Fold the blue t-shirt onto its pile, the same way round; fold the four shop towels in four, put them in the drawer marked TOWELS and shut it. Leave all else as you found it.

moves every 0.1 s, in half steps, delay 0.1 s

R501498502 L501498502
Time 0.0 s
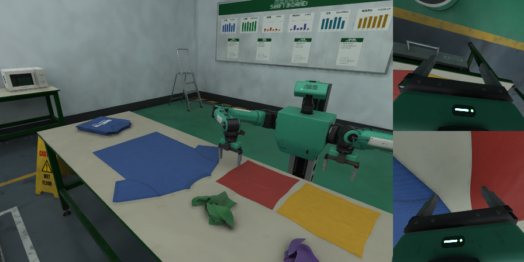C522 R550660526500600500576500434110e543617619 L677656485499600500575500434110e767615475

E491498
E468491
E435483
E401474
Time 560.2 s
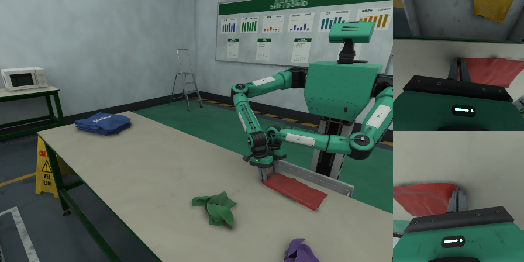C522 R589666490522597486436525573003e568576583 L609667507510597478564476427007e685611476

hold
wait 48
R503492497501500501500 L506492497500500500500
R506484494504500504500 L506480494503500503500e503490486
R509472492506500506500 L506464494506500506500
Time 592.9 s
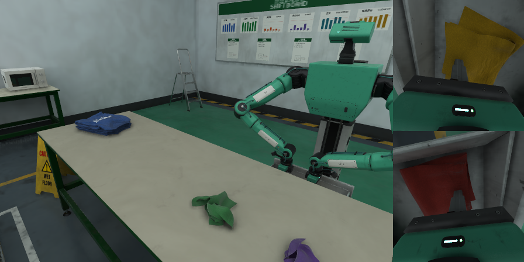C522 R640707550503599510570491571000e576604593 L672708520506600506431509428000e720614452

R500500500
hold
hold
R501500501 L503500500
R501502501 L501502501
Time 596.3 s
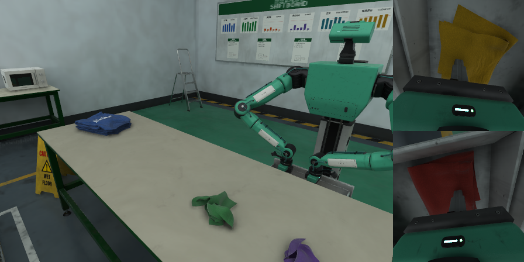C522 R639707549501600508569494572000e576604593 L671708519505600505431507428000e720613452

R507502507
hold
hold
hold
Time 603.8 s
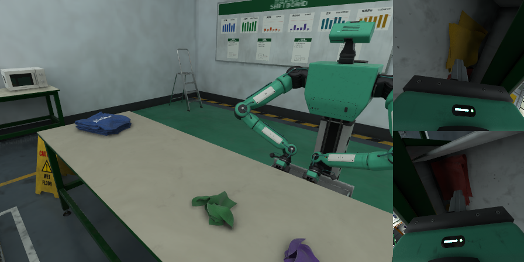C522 R619693529458581458556559558001e575604597 L652694499459580457444441442000e718612451

R522432529513494476506e467442526 L522430523517500481508
R515424524509494478500e467434526 L517422517516500482500
R509418521509496478500 L512416516516500485506
R505420520508496476500 L508418511514500486500e493452476
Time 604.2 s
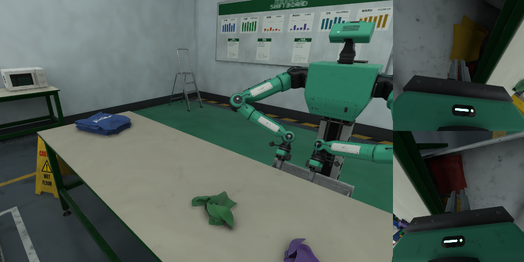C522 R623675535476590464563542565005e568591604 L656676504470591470437458435011e718603446

R498426518506494478507 L503420509514500486504e491450479
R491432517503494475500 L489422497513500488500e489448480
R487436515501494472503 L475420485510500490505
R483440517499496470500 L462424472509500489500
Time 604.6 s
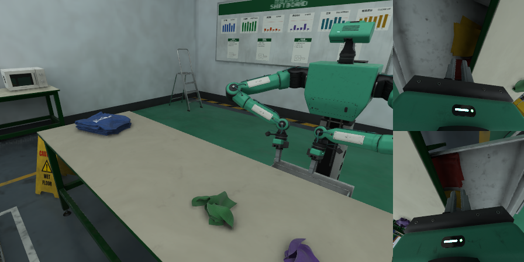C522 R621663538493594465567530568015e563576617 L653661503477595477434468432020e716592441

R478444518499496473500 L453428465509500489504
R480448517499494473500 L446442461510500490500
R484454512498494472504 L444458459510500493500
R489460508496496476500 L446476458509500495500
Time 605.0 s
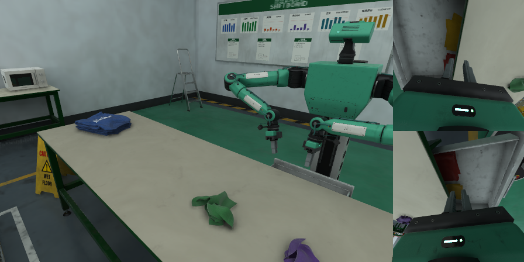C522 R617652542514593465569517571019e563564633 L642649495485597484432478430024e714583439

R490466507496498482500 L446490458506500497505
R491470505496498484500 L444498459504502499500
R491470505495500486503e508480531 L443498458506502500500e483490505
R493472504495500486500 L443498458506502500500e483490505
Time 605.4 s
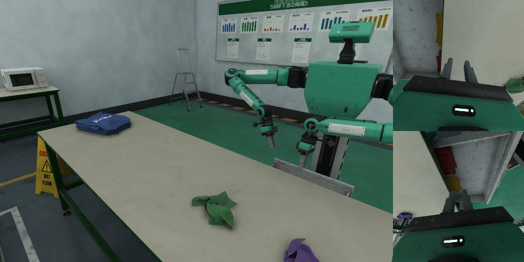C522 R614644543527588461570510571022e565559642 L628648484487599489431483430029e711581439

R493474504496498487500 L440498455504502502504e480494508
R493474504495498489500 L439500453504502502500e477498511
R494476503493500487503 L437498452504502502500e471498514
R496478501495500486500 L436498450504502502500
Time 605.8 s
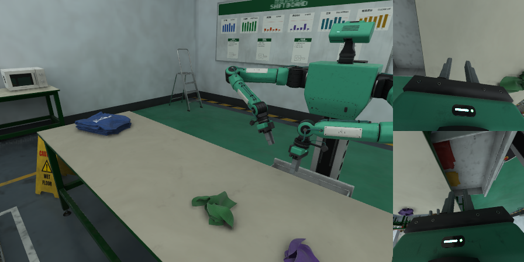C522 R612639544535584458570506571025e567557649 L614648474487599493430485430033e706580442

R496480501495498486500 L433498450506502500504
R497482500493498487500 L430498448506502500500
R499484499495500489500 L430500445504502502500
R500488500496500487500 L435500449504502502500
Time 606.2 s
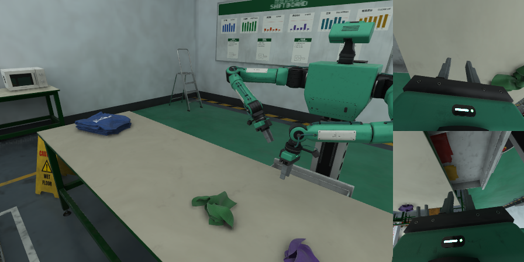C522 R611636544543578455570502572025e569558653 L599648462487599497429489431037e697580447

R501492499495500489503 L442498453504502502503
R501494499496500493500 L454498464501502501500e457494533
R501496499497500494500 L467498474
L485498487
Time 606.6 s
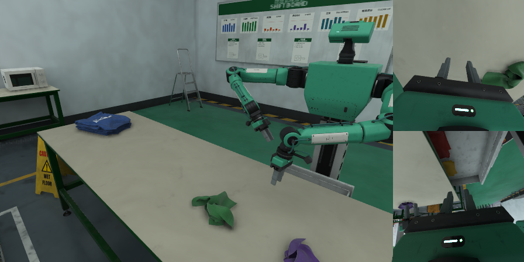C522 R610635544548574453570500572028e570558654 L590648455487599499428490431040e689579453

L499498496501500501500
hold
hold
hold
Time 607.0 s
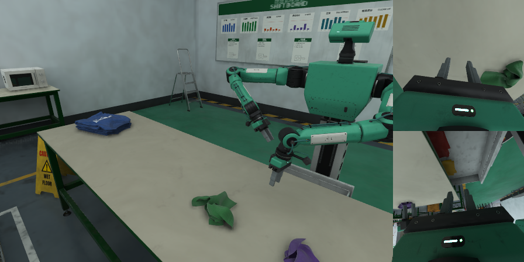C522 R610635544548574453570500572028e570559654 L589648455486599499428490431040e688579454

hold
hold
L503498500
R506498500
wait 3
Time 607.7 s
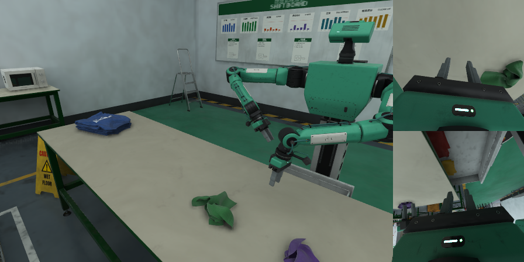C522 R611635544548574453570500572028e570559654 L589648455486599499428490431040e688580454

B503498500
B511491500
B522482500
B533473500
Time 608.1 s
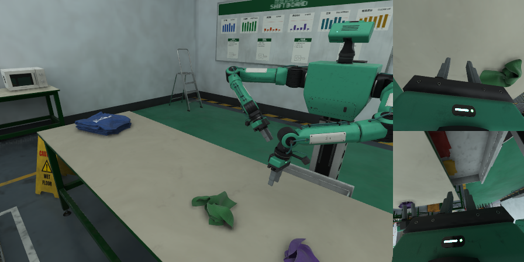C522 R604635543548574453570500572028e564559653 L582647454486599499428489431040e682580453

R494502500 B541466500
B545462500
B546463500
B543465500
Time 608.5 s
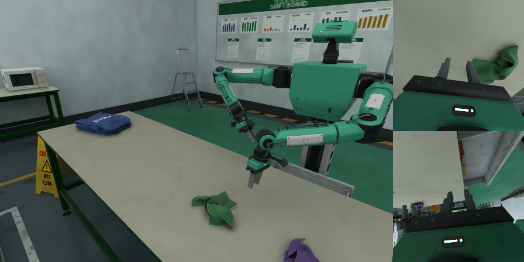C522 R581635540548574453570500572028e540559651 L559648451487599499428490431040e659580450

B537470500
B528477500
B517486500
hold
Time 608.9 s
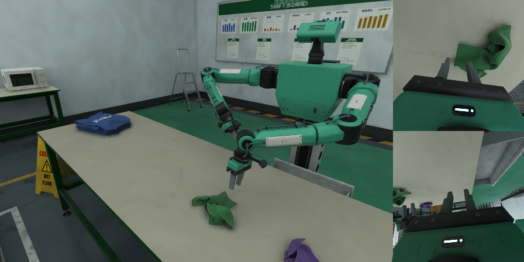C522 R565635538548574453570500572028e524559649 L543648449487599499428490431040e643579448

hold
hold
hold
hold
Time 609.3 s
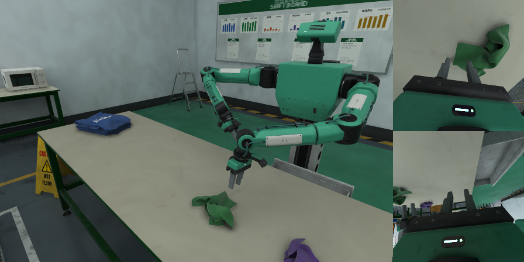C522 R566635538548574453570500572028e524559649 L544648449486599499428490431040e643579448

hold
hold
hold
hold
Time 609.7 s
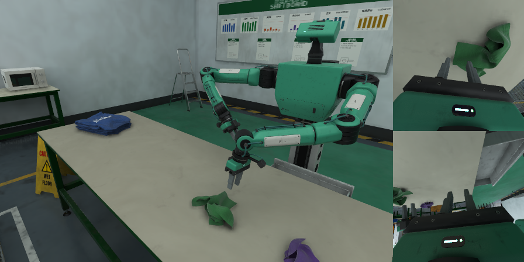C522 R565635538548574453570500572028e524559649 L544648449486599499428490431040e643580448

hold
L503508500
L503520500500502497500
L503532497502504496500
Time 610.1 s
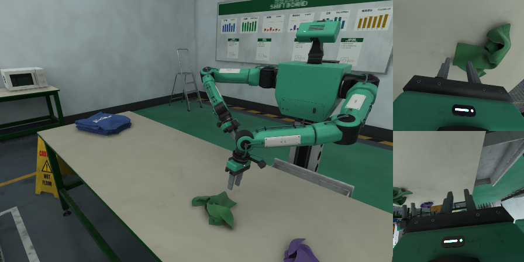C522 R565635538548574453570500572028e524559649 L544651449488599500427491432040e642581449

L503540497503504494500
L504544496503504494500
L504544496502504496500
L504540496500502494500
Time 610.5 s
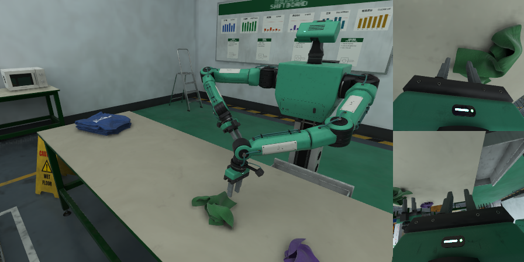C522 R565635538548574453570500572028e524559649 L544660448492600502425495434040e639585454

L504534496500502494500
L503528497
L503520497501502499500
L503508500
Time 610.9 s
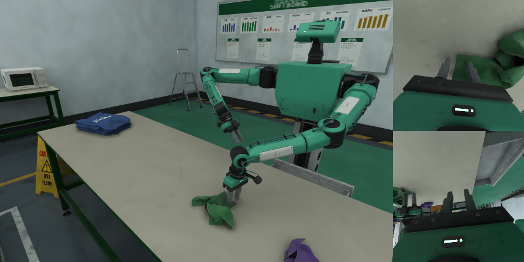C522 R565635538548574453570500572028e524559649 L544666447495600503424498435040e636588458

hold
hold
hold
L503504500
L503510500
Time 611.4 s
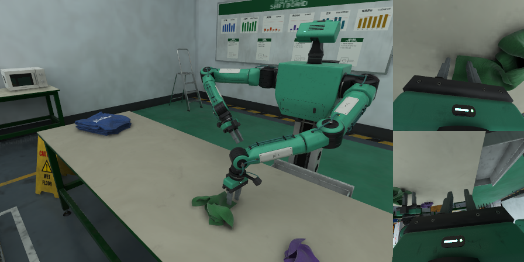C522 R565635538548574453570500572028e524559649 L544667447495600503424498435040e636589459

L504508502
hold
hold
L501502499500500500493
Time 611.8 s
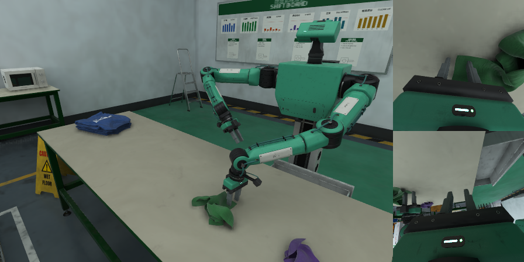C522 R565635538548574453570500572028e524559649 L544668447494600502424497435040e636589459

L500500497500500500487
L499500496500500500500
L499500496499500501490
L497500497499500501490
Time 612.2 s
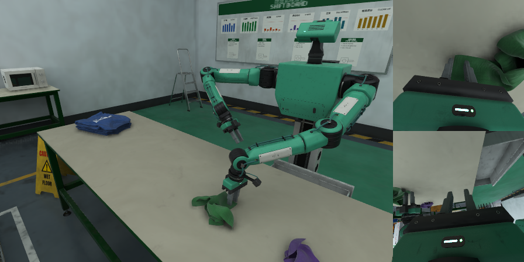C522 R565635538548574453570500572028e524559649 L543668446494600502424496435017e635589460

L497500497497500503495
L497500497498500504500
L497500494497500506491
L497500494493500510500
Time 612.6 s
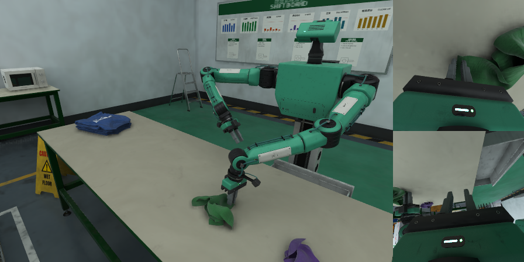C522 R565635538548574453570500572028e524559649 L541667445492600500424494435007e635589460

L499500496488500514495e516498479
L500500497491500511500
L501500499494500508500
hold
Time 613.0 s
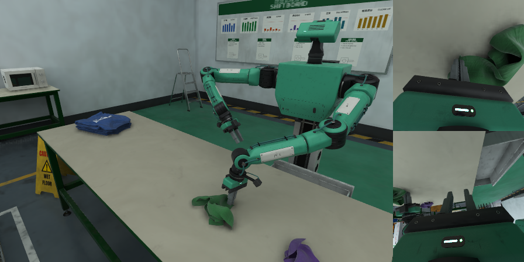C522 R565635538548574453570500572028e524559649 L541667445484598493425483436002e639588455

hold
hold
L506486500499500499500
L513468502499500496500
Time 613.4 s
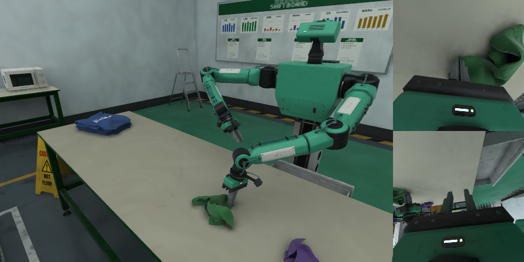C522 R565635538548574453570500572028e524559649 L541667445484598493425483436002e639588455

L523448503499498493500
L531436506499498493500
L538436505499496493500
L542444507502494493500
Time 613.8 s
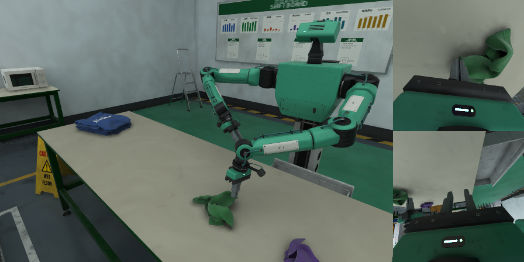C522 R565635538548574453570500572028e524559649 L547654446489599491426486435002e644582448

L549448505504492496500e535472464
L556450504504492496500
L562452504503490497500
L566456506504490496500
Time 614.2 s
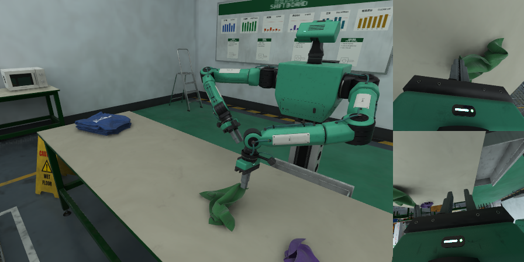C522 R565635538548574453570500572028e524559649 L559644447492599493430489430002e653576440

L569460506504490496500
L569462506506490497500
L569466506503490497500
L569470506503490497500
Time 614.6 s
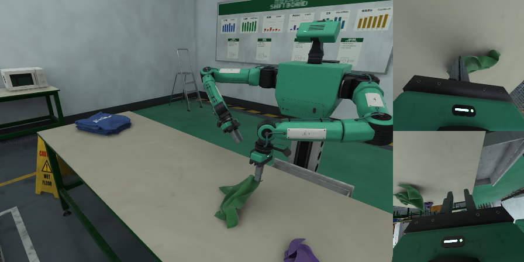C522 R565635538548574453570500572028e524559649 L573636449494600494435492425002e665573432

L569472509504490496500e547482477
L568472510504488496500e549482478
L569472511503486497500
L569476511503486497500
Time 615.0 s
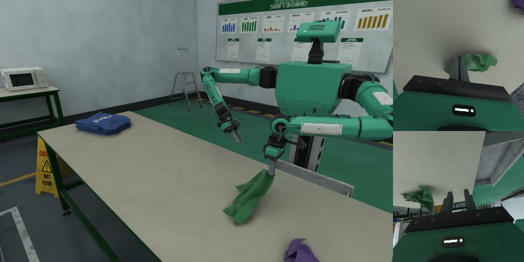C522 R565635538548574453570500572028e524559649 L587631451496600496442495419002e677570428

L570476513504488496500
L572478514504488496500
L572480514503486497500
L572484514503486497500
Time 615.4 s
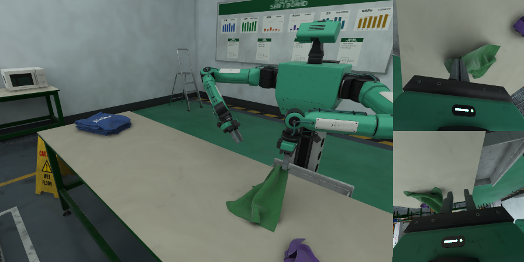C522 R565635538548574453570500572028e524559649 L600627454498600498449497414002e688569424

L569486514503488497500
L562488513503490497500
L548492510503492497500
L535496508501494499500
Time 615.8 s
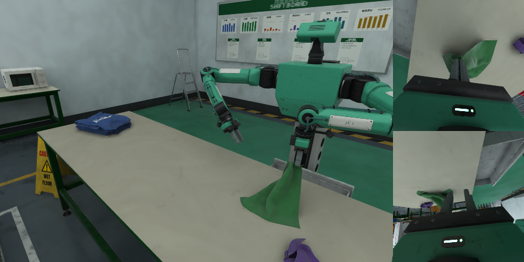C522 R565635538548574453570500572028e524559649 L614624457499600500456500410002e699568423

L520498506
hold
hold
hold
hold
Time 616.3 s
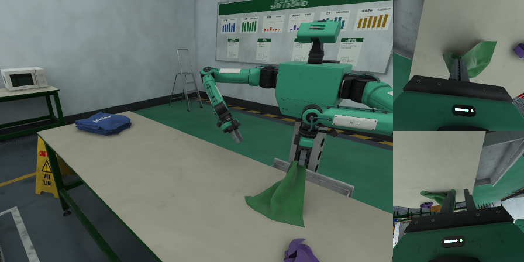C522 R565635538548574453570500572028e524559649 L615624457500600500457500410002e701568423

R516500490503498503500
R529502478504494507503 L503500500
R543506464508492512500 L503502497
R552510453510490513500 L504504496
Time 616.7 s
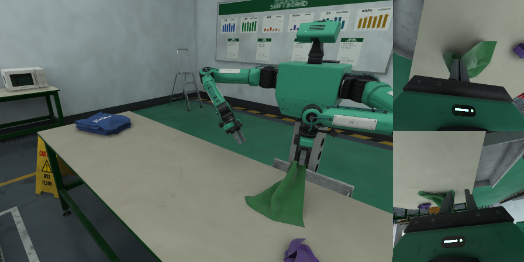C522 R572636532546579459567501575031e521558640 L615625457500600500456500410002e701568423

R556512449511490514500e469486378 L506504497e500494500
R555514447512490516500e475484372 L507504499
R553514449511488514500e486490370 L507502499
R552516450511488514503e494494373 L506504500
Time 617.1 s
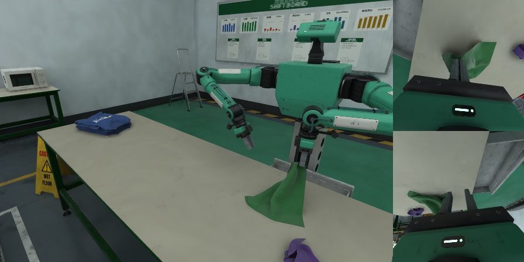C522 R582639523541586468561501579031e516556614 L616626456500600500456500410002e702567423

R548516449510488516500e504494371 L504504499
R546518450510490516500e513494374 L506504497
R544518450511490514500 L506504497
R544520450511488514503 L504504499
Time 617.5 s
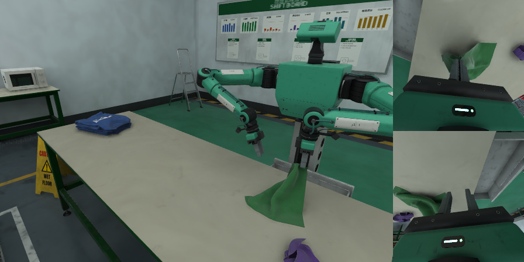C522 R592643511533592478554500584034e518554587 L617627456500600500456500410002e703568423

R539520449510488516500 L504504499
R537522448508488517500 L506506497
R532524444508486517500 L507506499
R528526443507486519500 L507506499
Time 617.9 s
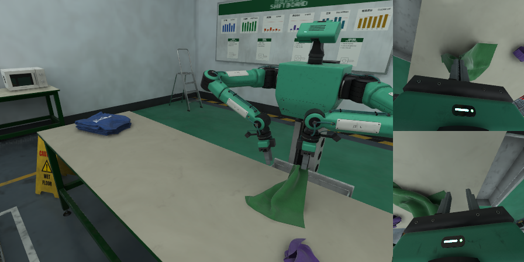C522 R599649500523596488546500589037e526555564 L618629455500600500457500410002e704569423

R523528440505486517500e553506408 L506506497
R521530438507486516503e557506412 L506506497
R517530442507488516500e555514425 L504504499e501506501
R512526449505490514500e549518439 L506504500e501506501
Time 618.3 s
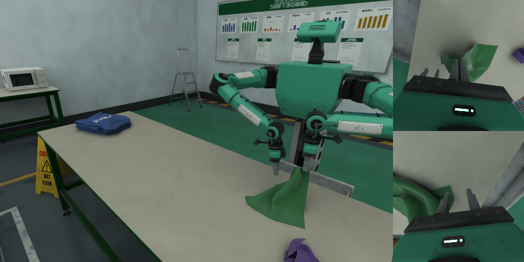C522 R604656485511599496536500593040e538557546 L619630454500600500456500410002e705570423

R508520459503492511500 L503502500
R506516472503494509500 L503504500
R502506487501496504500
R500500497
